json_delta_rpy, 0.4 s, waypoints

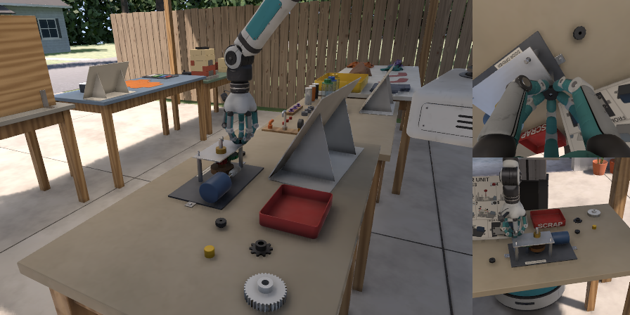R 684 21 108, 0 0 -100, -95 -31 0, 21, tips 0 -20 146, 18 -6 146, 10 14 146, -11 15 147, -18 -6 146. Camera 44 775 438, 61 -70 -37, -76 -65 -3

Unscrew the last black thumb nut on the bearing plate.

{"arm": {"position": {"x": 0.7, "y": 0.7, "z": -0.2}, "rotation": {"roll": 0.0, "pitch": 0.3, "yaw": 46.3}, "grip": 0.04, "thumb": {"thumb_x": 0.0, "thumb_y": 9.0, "thumb_z": -4.7}, "index": {"index_x": -14.9, "index_y": 3.9, "index_z": -8.7}, "middle": {"middle_x": -9.0, "middle_y": -13.6, "middle_z": -8.7}, "ring": {"ring_x": 9.4, "ring_y": -13.8, "ring_z": -9.6}, "little": {"little_x": 15.4, "little_y": 5.9, "little_z": -8.6}}}
